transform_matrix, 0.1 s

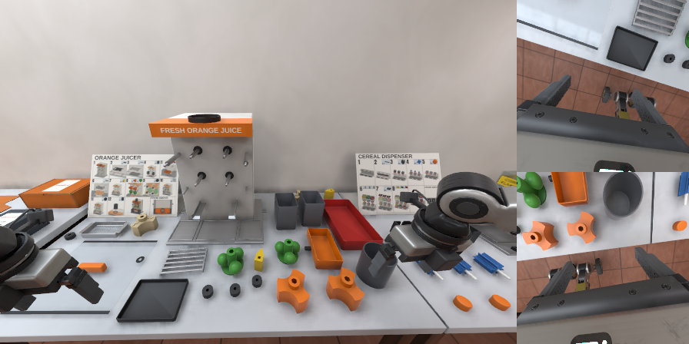R 355 -341 195, 16 0 -99, 1 -100 0, 110. L 355 340 195, 16 0 -99, 0 -100 0, 110. Base. Camera 132 -8 544, 90 -8 -42, -9 -100 0
right matrix: 0.988 0.007 0.157 0.355 0.007 -1.000 -0.003 -0.341 0.157 0.004 -0.988 0.195; gripper: 0.110
left matrix: 0.987 0.000 0.162 0.355 0.001 -1.000 0.000 0.340 0.162 0.000 -0.987 0.195; gripper: 0.110
base: 0.000 0.000 0.000

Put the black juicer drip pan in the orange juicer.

right matrix: 0.988 0.007 0.157 0.354 0.007 -1.000 -0.002 -0.341 0.157 0.003 -0.988 0.195
left matrix: 0.987 0.001 0.161 0.356 0.001 -1.000 0.001 0.339 0.161 0.000 -0.987 0.195
base: 0.035 -0.001 -0.101
